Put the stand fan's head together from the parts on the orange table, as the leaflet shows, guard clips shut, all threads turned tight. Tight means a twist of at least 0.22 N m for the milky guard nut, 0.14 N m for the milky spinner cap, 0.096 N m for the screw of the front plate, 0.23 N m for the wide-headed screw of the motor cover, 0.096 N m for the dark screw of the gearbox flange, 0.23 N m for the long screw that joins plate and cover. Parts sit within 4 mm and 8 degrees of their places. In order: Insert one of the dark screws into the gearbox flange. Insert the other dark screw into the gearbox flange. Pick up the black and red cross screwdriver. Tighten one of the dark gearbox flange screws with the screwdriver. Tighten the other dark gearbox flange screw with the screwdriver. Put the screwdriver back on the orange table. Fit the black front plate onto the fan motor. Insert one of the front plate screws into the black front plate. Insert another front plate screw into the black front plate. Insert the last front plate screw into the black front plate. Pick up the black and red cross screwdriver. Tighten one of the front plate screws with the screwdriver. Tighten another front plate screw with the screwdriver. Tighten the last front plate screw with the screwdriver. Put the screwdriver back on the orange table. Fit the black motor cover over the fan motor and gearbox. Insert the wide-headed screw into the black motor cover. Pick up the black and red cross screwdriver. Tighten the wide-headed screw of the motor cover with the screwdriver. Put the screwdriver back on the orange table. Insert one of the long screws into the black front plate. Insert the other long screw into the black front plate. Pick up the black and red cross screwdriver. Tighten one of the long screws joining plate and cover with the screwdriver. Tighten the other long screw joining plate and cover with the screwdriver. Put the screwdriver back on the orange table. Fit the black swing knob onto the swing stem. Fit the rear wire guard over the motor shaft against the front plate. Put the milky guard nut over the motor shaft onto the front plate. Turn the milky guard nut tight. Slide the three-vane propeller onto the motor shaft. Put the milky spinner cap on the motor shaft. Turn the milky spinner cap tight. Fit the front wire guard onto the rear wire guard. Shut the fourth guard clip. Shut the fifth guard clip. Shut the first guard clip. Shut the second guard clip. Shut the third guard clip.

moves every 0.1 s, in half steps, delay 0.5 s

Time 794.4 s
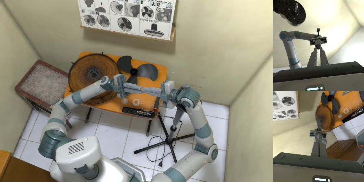C564 R499792392424550542514575435001e577825319 L496792392576450458487425564012e370855393

L505496496
hold
hold
hold
L499498497500500500497
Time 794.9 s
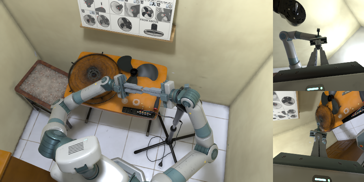C564 R499792392424550542514575435001e577825319 L497792391576450458487425564012e371855393

hold
L499498497500500500497
hold
hold
hold
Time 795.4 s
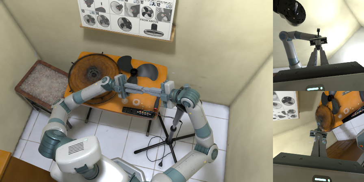C564 R499792392424550542514575435001e577825319 L497792391576450458487425564010e371855393

R499498497500500500512
L499498497500500500506
hold
hold
hold
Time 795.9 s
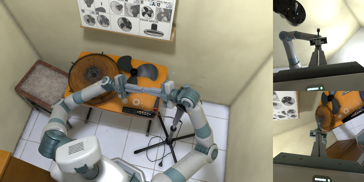C564 R499792392424550541514575435001e577825319 L497792391576450458487425565005e371855393

hold
R521486489502500497500 L498522511502502504500
R541476483505500489513 L503548521504506509500
R553478491512502470500 L535580527507510519500e515476528
R549488505520504449513 L571600526511514528500e544462546
R541500521528504433500 L598616524514516537500
R536506529530502425513 L610622524516518543500
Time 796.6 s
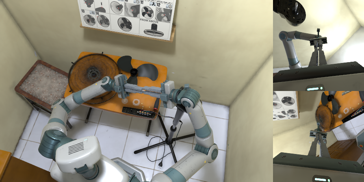C564 R499792392424550541514575435013e577825319 L497792391576451458487425565005e371855393

R534510533531500420500 L613626523518516547500
R534510533530496418514 L613624523520516548500
R538508531529492416500e505412522 L607610513517512544500
R540508527526488413516e511402512 L595588503515508536500
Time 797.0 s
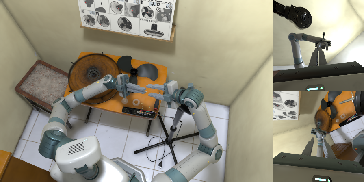C564 R506789392434559546526576440040e582815319 L504804395578459452498422562005e376851398

R545508523524482409500e513406506 L567556495510504525500
R548508518521476407518e512406500
R554508512515468404500e509418496
R560508507509458399518e515414483
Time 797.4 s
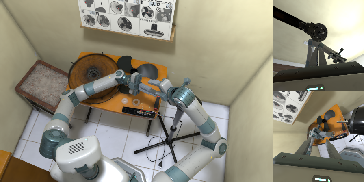C564 R512792397463573557558566453067e583801323 L522824399579483441522419554005e392842407

R567510495496448396500e517418477
R576512484485440396507e520426468
R586514469469432403500e526432455
R592516454455426410500e529442445
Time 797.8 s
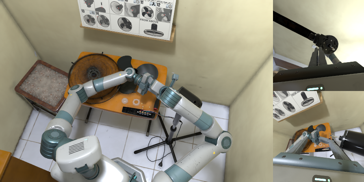C564 R519793401494576564588534467101e585786324 L532833399579496438534420549005e399838409

R596516440442424426500e535448432
R594516429434426443500e532436426
R590516420429434463500e528442428
R584518418428442476500e521442436
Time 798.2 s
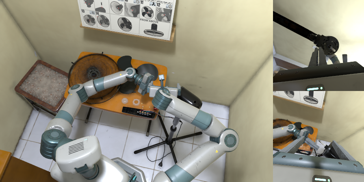C564 R530795401519574565598480494126e588774319 L532833399579497439535420549005e400838409

R572536437439456488500e517464450
R558552463457470494500e511490471
R537546483476482497500e506504487
R519530493
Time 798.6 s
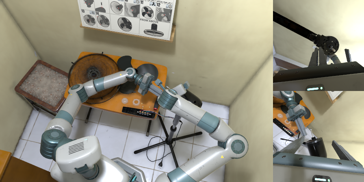C564 R545798392526582550576450542126e593764308 L532833399579497439535420549005e400838409

hold
R499502497498500499500
hold
hold
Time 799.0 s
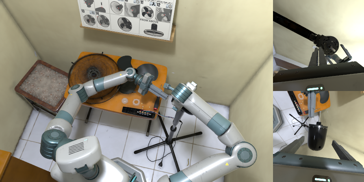C564 R556804383523593528559463572126e596760302 L532833399579497439535420549005e400838409

R501518503500508500500
R505538508503512499500
R510556511503512499500
R512562515
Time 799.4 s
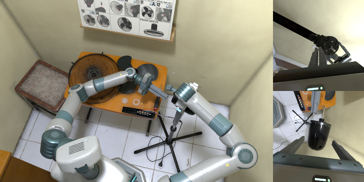C564 R558807382523594526557465575126e596760301 L532833399579497439535420549005e400838409

R514564516
R514560516
R511544509
hold
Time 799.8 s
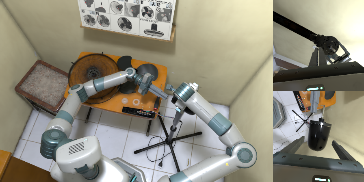C564 R559811383524594525560465572126e596763302 L532833399579497439535420549005e400838409

R502508501
R498500499500500500460
R498498499500500500460
R498498499500500500460
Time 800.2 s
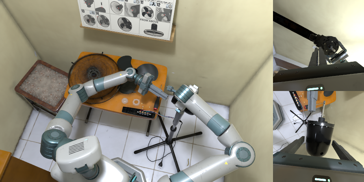C564 R561821386525594525561465571126e597769303 L532833399579497439535420549005e400838409

R498498499500500500490
R498498499500500500490
R498498499500500500490
hold
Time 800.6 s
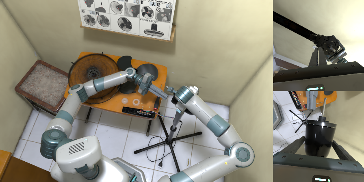C564 R562823386525594525561465571106e597769303 L532833399579497439535420549005e400838409

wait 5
R497496501
hold
hold
L509498494501508498500
L521500489500514496500
L531498481500516496500
L531498477501510498500
L522498480
hold
hold
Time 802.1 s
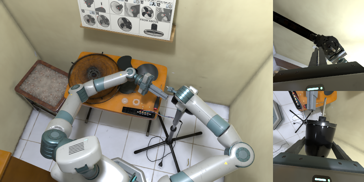C564 R562823386525594525561465571106e597769303 L533833399578497437535420548005e403838409

hold
hold
L500496496
L501496494
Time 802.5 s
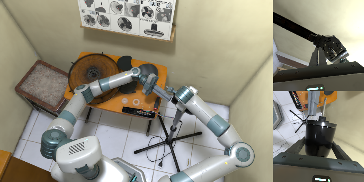C564 R562823386525594525561465571106e597769303 L538833396574496433537419546005e409838409

hold
hold
hold
L499498497
L501498498
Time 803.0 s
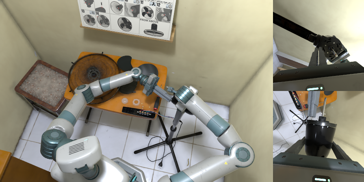C564 R562823386525594525561465571106e597769303 L538833395574496433537419546005e409838409

hold
hold
hold
L500498496
L504498493
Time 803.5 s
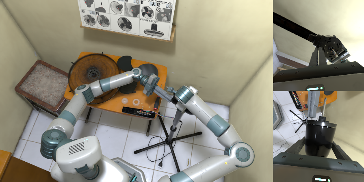C564 R562823386525594525561465571106e597769303 L538833395574496433537419546005e409838408

L506498490
L508498491
L509498489
L508498491
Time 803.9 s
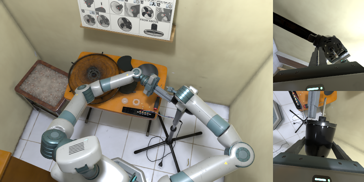C564 R562823386525594525561465571106e597769303 L539833395574496433537419546005e409838408

L505498492
hold
hold
L497498498e502494504
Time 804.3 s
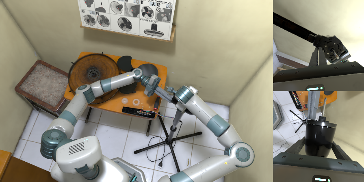C564 R562823386525594525561465571106e597769303 L540833393574496433537419546005e411838408

L493498503
hold
L493498503
hold
hold
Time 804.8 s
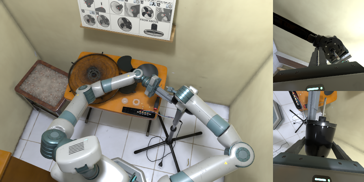C564 R562823386525594525561465571106e597769303 L541833393574496433537419546005e411838408

hold
hold
hold
L496498500
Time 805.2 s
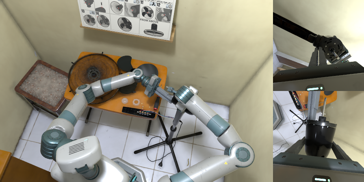C564 R562823386525594525561465571106e597769303 L540833393574496433537419546005e410837409

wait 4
L500498496
L503498495
L505498492
L505498492
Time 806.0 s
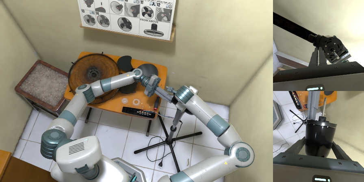C564 R562823386525594525561465571106e597769303 L540833393574496433537419546005e410837409

hold
hold
hold
L500498496500500500490
L498498499500500500510
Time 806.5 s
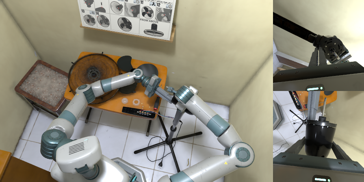C564 R562823386525594525561465571106e597769303 L541833393574496433537419546005e411838408

L497498498500500500508
hold
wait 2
L497496501
L496498502
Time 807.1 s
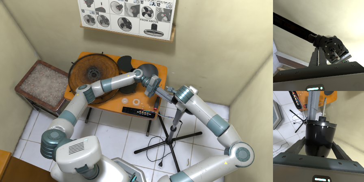C564 R562823386525594525561465571106e597769303 L541833393574496433537419546015e411838408

hold
L494498501
hold
hold
hold
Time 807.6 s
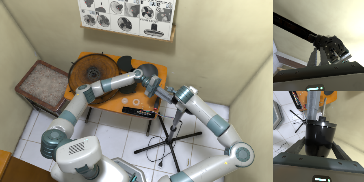C564 R562823386525594525561465571106e597769303 L541833393574496433537419546013e411838408

hold
L499498497
hold
hold
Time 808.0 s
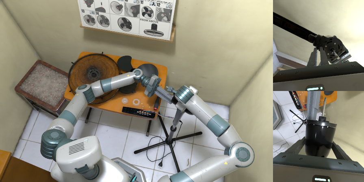C564 R562823386525594525561465571106e597769303 L540833393574496433537419546013e410838409

hold
L498498499500500500497
L498498499500500500497
L498498499500500500497
hold
L498498499500500500497
hold
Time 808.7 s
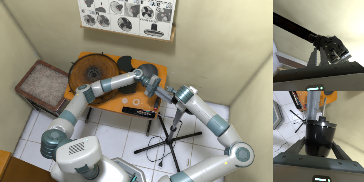C564 R562823386525594525561465571106e597769303 L540833393574496433537419546010e410838408

hold
L497498498500500500506
hold
hold
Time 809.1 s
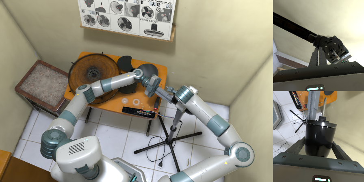C564 R562823386525594525561465571106e597769303 L541833393574496433537419546005e410838408

hold
hold
hold
L500498496
L503498495
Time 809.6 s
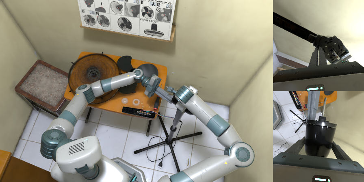C564 R562823386525594525561465571106e597769303 L540833393574496433537419546005e410838408

hold
L501498494
hold
hold
L497498498
L493498503
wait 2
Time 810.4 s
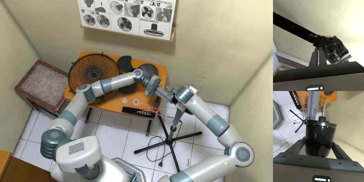C564 R562823386525594525561465571106e597769303 L541833393574496433537419546005e411838408

L493498503
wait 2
L496498500
L498498499500500500490
L500498496
L501498494
